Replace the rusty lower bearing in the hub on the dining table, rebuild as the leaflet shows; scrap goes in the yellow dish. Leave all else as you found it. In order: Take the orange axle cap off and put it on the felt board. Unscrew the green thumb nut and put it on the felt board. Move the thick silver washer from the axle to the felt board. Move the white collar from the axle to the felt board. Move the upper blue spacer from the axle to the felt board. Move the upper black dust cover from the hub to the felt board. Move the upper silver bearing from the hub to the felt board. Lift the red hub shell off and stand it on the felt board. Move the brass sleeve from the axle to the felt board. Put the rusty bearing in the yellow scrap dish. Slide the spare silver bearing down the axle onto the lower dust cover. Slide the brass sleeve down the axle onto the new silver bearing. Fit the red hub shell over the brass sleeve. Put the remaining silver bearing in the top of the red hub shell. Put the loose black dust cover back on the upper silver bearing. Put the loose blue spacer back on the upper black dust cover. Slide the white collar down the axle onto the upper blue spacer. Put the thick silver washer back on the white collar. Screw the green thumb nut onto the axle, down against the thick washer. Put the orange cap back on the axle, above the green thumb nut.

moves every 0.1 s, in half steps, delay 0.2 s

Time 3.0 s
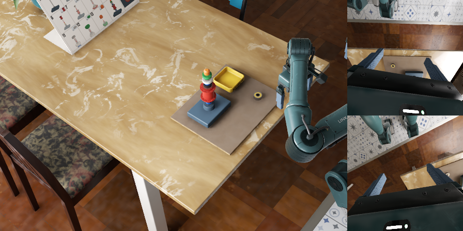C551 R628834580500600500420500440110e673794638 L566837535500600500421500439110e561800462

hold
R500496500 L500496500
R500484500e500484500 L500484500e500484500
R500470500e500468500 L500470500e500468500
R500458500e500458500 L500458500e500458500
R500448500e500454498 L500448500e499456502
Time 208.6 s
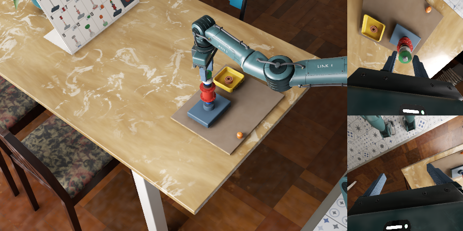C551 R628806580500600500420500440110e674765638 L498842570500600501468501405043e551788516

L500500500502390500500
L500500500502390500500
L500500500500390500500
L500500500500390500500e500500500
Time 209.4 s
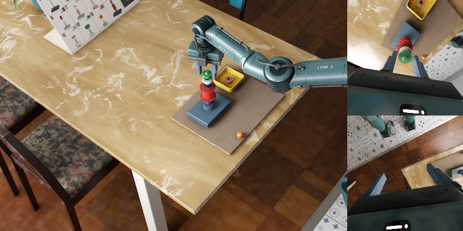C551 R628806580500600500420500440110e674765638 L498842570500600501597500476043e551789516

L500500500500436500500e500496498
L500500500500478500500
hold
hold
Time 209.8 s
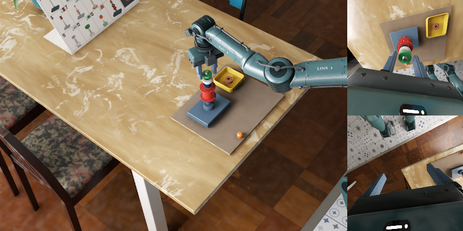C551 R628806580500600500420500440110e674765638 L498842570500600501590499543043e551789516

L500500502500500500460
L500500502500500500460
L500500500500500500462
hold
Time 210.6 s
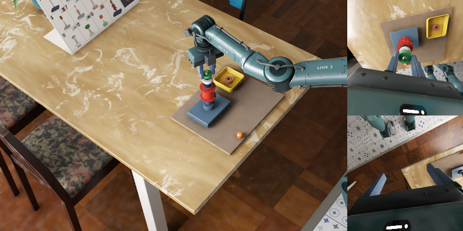C551 R628806580500600500420500440110e674765638 L498842570500600501592499539032e551789516

L500500500500610500500
L500500500500610500500
L500500500500610500500
L500500500500610500500e497490497
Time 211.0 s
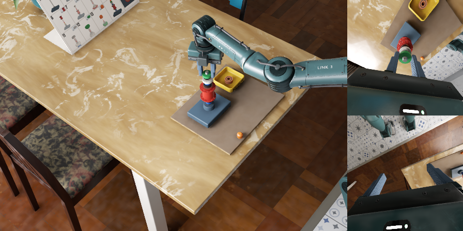C551 R628806580500600500420500440110e674765638 L498842570500600501593501462032e551789516

L500500500500612500500
L500500500500612500500
L500500500500610500500
L498500500500610500500
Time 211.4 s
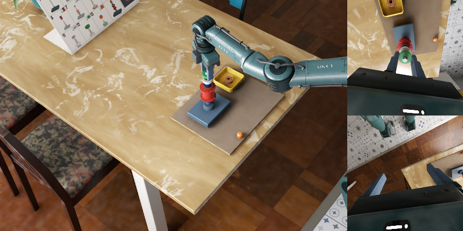C551 R628806580500600500420500440110e674765638 L498842570500600502534501406032e551788515

L498500500500610500500
L498500500500610500500
L498500500500610500500e500490498
L498500500500610500500
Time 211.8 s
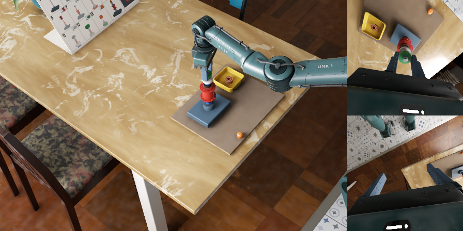C551 R628806580500600500420500440110e674765638 L498842570500600502454502411032e551787515

L500500502500610500500
L500500502500612502500
L500500502500612500500
L500500502500610500500
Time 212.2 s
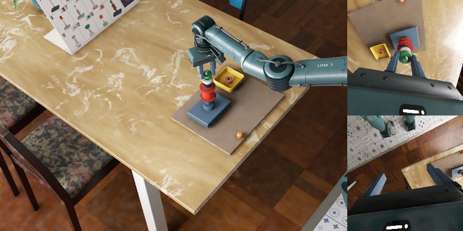C551 R628806580500600500420500440110e674765638 L498842570500600501403501474032e550786515

L500500502500610500500
L500500502500610500500e500490498
L500500502500612500500
L500500502500612500500
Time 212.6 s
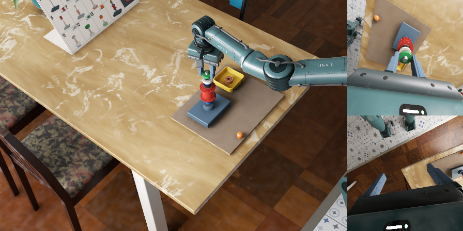C551 R628806580500600500420500440110e674765638 L498842570500600501416500554032e550786515

L502500501500610500500
L502500501500610500500
L502500500500610500500
L502500500500612500500
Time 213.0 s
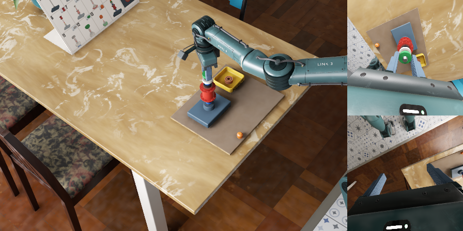C551 R628806580500600500420500440110e674765638 L498842570500600501483499599032e550785515

L502500500500604500500
L502500500500564500500
L502500500500522500500
hold
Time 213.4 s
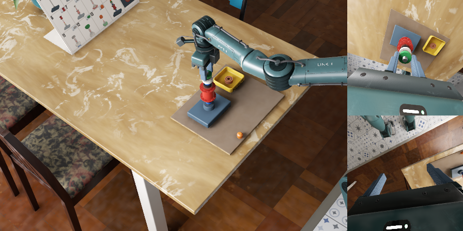C551 R628806580500600500420500440110e674765638 L498842570500600502557499582032e550785515

hold
L502500500500500500511
hold
hold
hold
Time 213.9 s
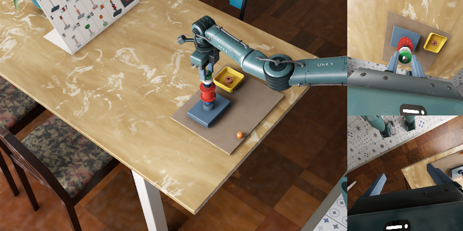C551 R628806580500600500420500440110e674765638 L498842570500600502560499580034e550785515

L500502498500474500500e496492501
L500500498500430500500
L498498499500400500500
L500500500500392500500
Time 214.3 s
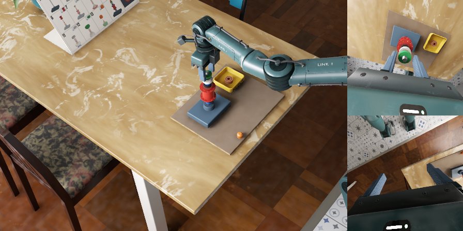C551 R628806580500600500420500440110e674765638 L498842570500600502554499584043e550785515

L500502500500390500500
L500500500500390500500
L500500500500390500500
L500500500500390500500e500500502
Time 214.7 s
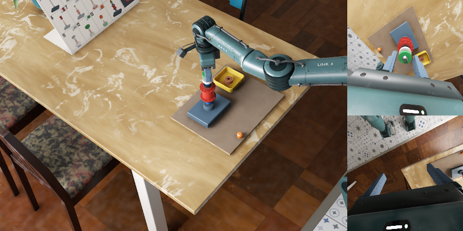C551 R628806580500600500420500440110e674765638 L498842570500600501479498598043e550785515

L500500500500390500500
L500498502500388500500
L500500502500388500500
L500500500500390500500e500498500
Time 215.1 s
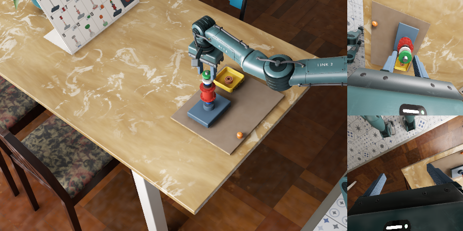C551 R628806580500600500420500440110e674765638 L498842570500600501414499550043e550786515

L500502498500390500500
L500500500500390500500
L500500502500390500500
L500500500500390500500
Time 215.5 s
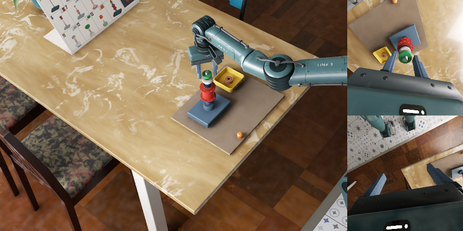C551 R628806580500600500420500440110e674765638 L498842570500600501405500470043e550786515

L500500498500390500500
L500500500500390502500e500500494
L500500500500390502500
L500498500502390500500
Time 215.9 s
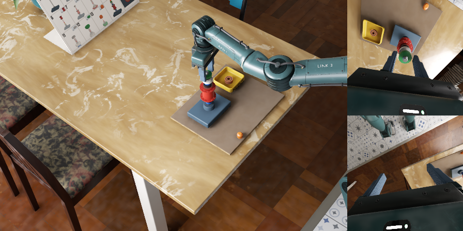C551 R628806580500600500420500440110e674765638 L498842570500600501458501409043e551788516

L500500500502390500500
L500500500500390500500
L500500500500390500500e500500500
L500500500500388500500
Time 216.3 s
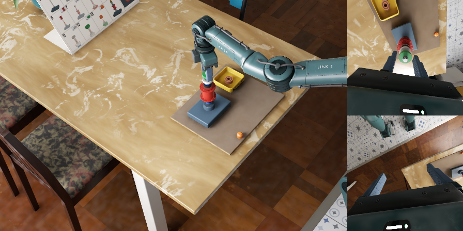C551 R628806580500600500420500440110e674765638 L498842570500600502539502408043e551788515

L500500500500388500500
L500502500500390500500
L500500500500390500500
L500500500500390500500e501498498
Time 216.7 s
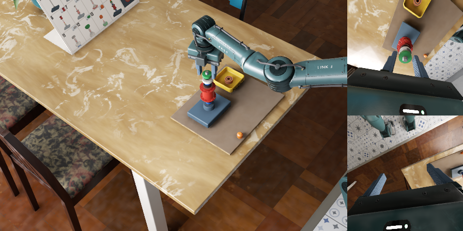C551 R628806580500600500420500440110e674765638 L498842570500600501594500467043e551789516

L500500500500416502500
L500498500500458502500
hold
hold
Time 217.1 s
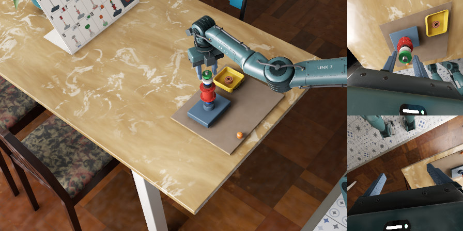C551 R628806580500600500420500440110e674765638 L498842570500600501591500541043e551789516

hold
L500500500500502500460
L500500500500500500460
L500500500500500500460
hold
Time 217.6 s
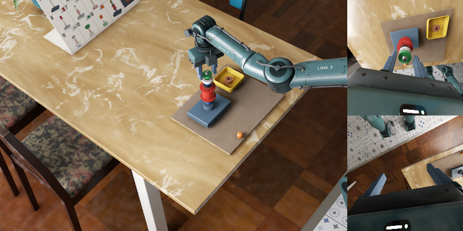C551 R628806580500600500420500440110e674765638 L498842570499600501589500545041e551789516

hold
hold
L500500500500524498500
L500502500500570498500
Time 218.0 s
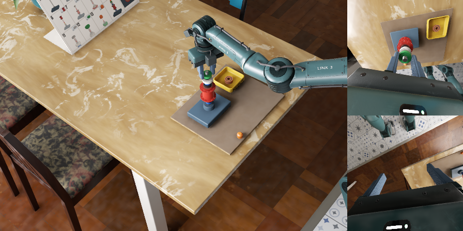C551 R628806580500600500420500440110e674765638 L498842570499600501589500545032e551789516

L500502500500600500500
L500502500500608500500
L500502500500610500500
L500502500500610500500
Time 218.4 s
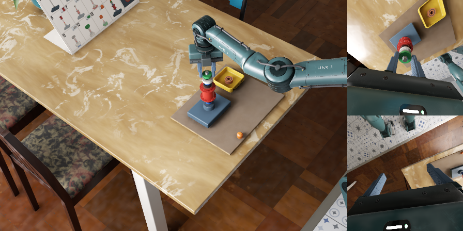C551 R628806580500600500420500440110e674765638 L498842570500600501600500492032e551789516

L500502500500610500500e496490499
L500502500500610500500
L500502500500612500500
L500502500498612500500
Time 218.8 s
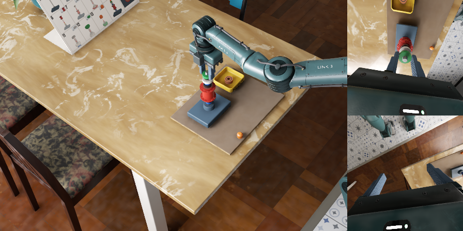C551 R628806580500600500420500440110e674765638 L498842570500600502562502421032e551788515

L500502500498610500500
L500502500500610500500
L500502500500610498500
L500502500498610500500
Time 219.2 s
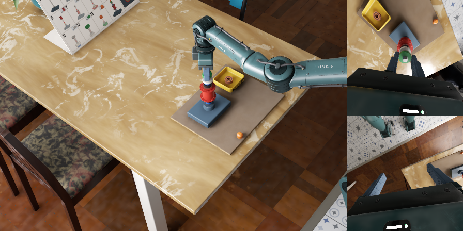C551 R628806580500600500420500440110e674765638 L498842570499600502483502401032e551788515

L500502500498610500500e498490500
L500502500498612500500
L500502500500612500500
L500502502500610500500
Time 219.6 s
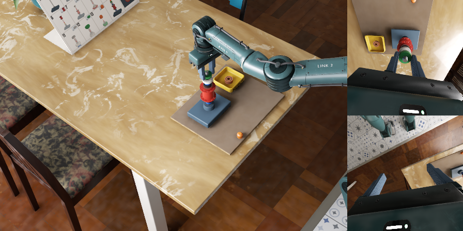C551 R628806580500600500420500440110e674765638 L498842570500600502416501446032e550787515

L500502502498610500500
L500502502500610500500
L500502502500612500500
L500502500500612500500e498490499
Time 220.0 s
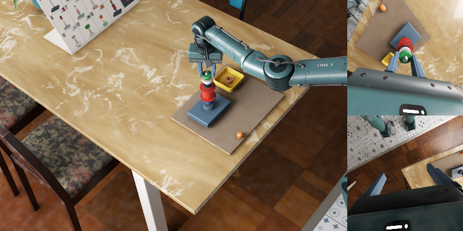C551 R628806580500600500420500440110e674765638 L498842570500600501403500526032e550786515

L500502500500610500500
L500502500500610500500
L500502500500610500500
L500502500500610500500
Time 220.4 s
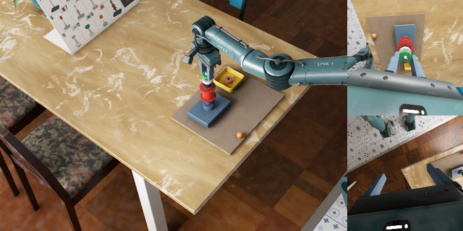C551 R628806580500600500420500440110e674765638 L498842570500600502454499589031e550785515

L500502500500610500500
L500502500500610500500
L500502500500586500500
L500502500500542500500
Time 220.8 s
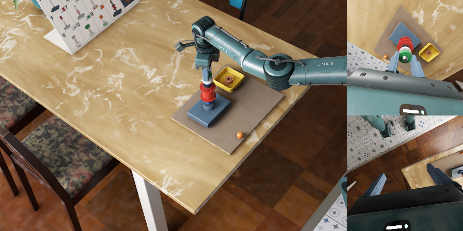C551 R628806580500600500420500440110e674765638 L498842570500600501534499594031e550785515

hold
hold
L500502500500500500513
hold
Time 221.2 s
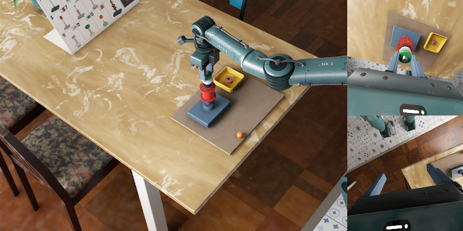C551 R628806580500600500420500440110e674765638 L498842570500600501560499580031e550785515

hold
hold
L500498500500492500500
L500498500500454500500
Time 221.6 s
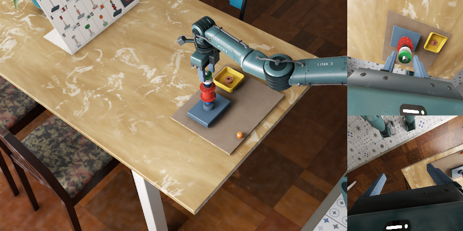C551 R628806580500600500420500440110e674765638 L498842570500600501560499580044e550785515

L500500500500412500500e500494498
L500500500500394500500
L498498500500390502500
L500500500500390500500
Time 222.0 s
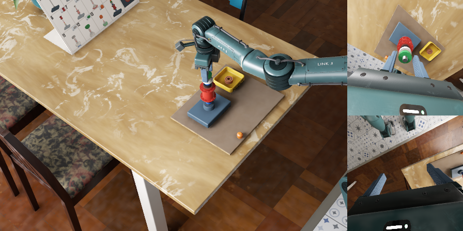C551 R628806580500600500420500440110e674765638 L498842570500600501520499598044e550785515

L500500500500390500500
L500502500500390500500
L500500500500388500500
L500500500500388500500e500498500
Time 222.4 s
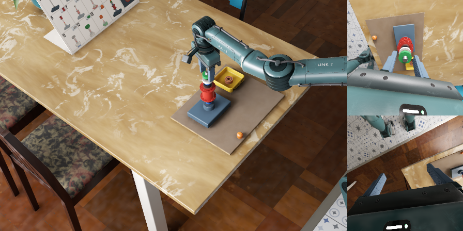C551 R628806580500600500420500440110e674765638 L498842570500600502441499581044e550786515

L500500502500390500500
L500498500500390500500
L500500500500390500500
L500500500500390500500
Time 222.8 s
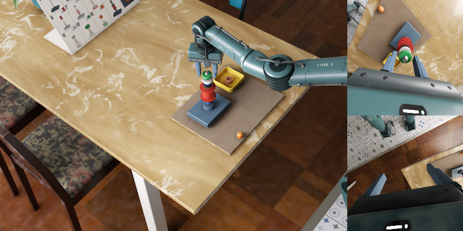C551 R628806580500600500420500440110e674765638 L498842570500600501401500511044e550786515

L500502500500390500500
L500500500500390500500e501496498
L500500500500390500500
L500498500500390500500
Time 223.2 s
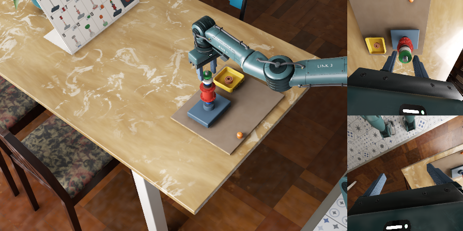C551 R628806580500600500420500440110e674765638 L498842570500600501425501434044e551787516

L500502500500390500500
L500500500500390502500
L500500500500390502500
L500500500502388500500
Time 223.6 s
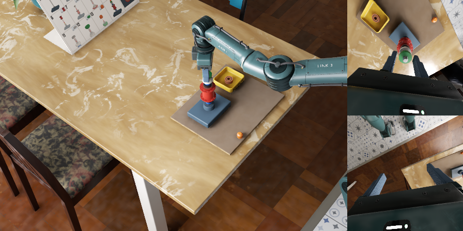C551 R628806580500600500420500440110e674765638 L498842570500600501498501400044e551787516

L500500500502388500500e500500498
L500500500500390500500
L500498500500390500500
L500500500500390500500
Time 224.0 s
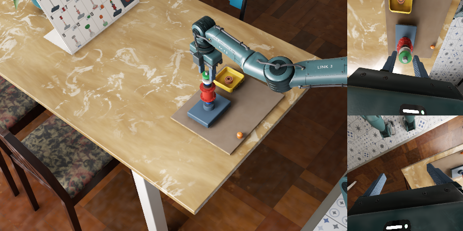C551 R628806580500600500420500440110e674765638 L498842570500600501573501432044e551788516

L500500500500390500500
L500500500500390500500e501500498
L500500500500398500500
L500500500500436500500
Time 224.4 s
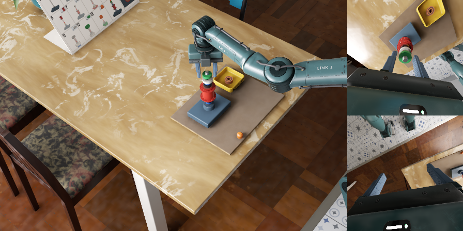C551 R628806580500600500420500440110e674765638 L498842570500600501600500508044e551789516

L500502500500476500500
hold
hold
L500500500500502500460
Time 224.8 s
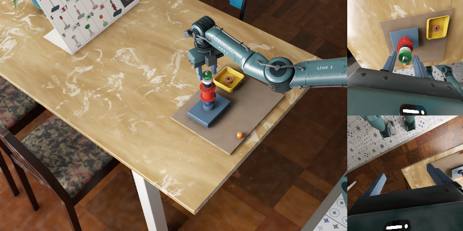C551 R628806580500600500420500440110e674765638 L498842570500600501589499546044e551790516

L500500500500502500460
L500500500500500500462
L500500500
L500500500500508500500
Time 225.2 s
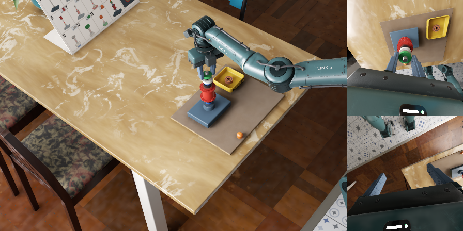C551 R628806580500600500420500440110e674765638 L498842570500600501589499545033e551790516

L500500500500544500500
L500500500500584500500
L500500500500604500500
L500500500500608500500
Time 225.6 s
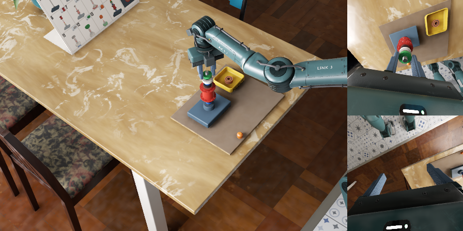C551 R628806580500600500420500440110e674765638 L498842570500600501597499524033e551790516

L500500500500608500500e497488497
L500500500500606500500
L500500500500606500500
L500500500500608500500
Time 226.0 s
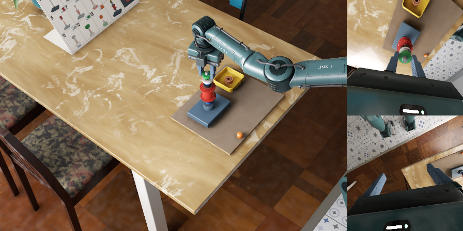C551 R628806580500600500420500440110e674765638 L498842570500600501584501446033e551788516

L500500500500608500500
L500500500500608500500
L500500500500608500500
L500500500500606500500
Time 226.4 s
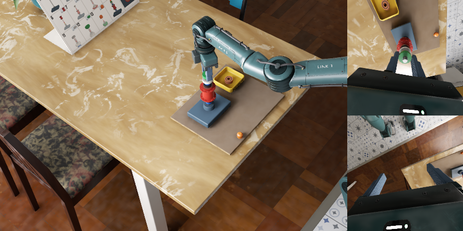C551 R628806580500600500420500440110e674765638 L498842570500600501520501402033e551788515

L500500500500606500500
L500500500500608500500e498490499
L500500500500608500500
L500500500500608500500
